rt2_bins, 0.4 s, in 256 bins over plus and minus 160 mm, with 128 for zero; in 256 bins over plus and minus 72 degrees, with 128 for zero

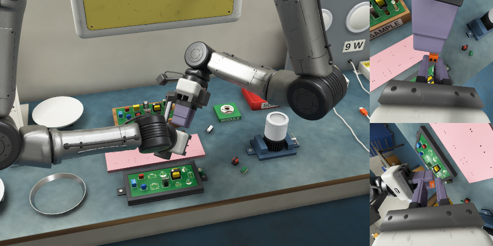R 77 -70 952, -54 45 -71, 54 -46 -71, 22. L 36 -53 919, 54 -46 -71, -65 -76 0, 15. Base. Camera -817 129 1703, 75 -17 -64, -23 -97 0

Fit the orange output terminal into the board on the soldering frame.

0 123 132 121 129 129 128 195 128 128 128 128 128 128 255 128 128 128
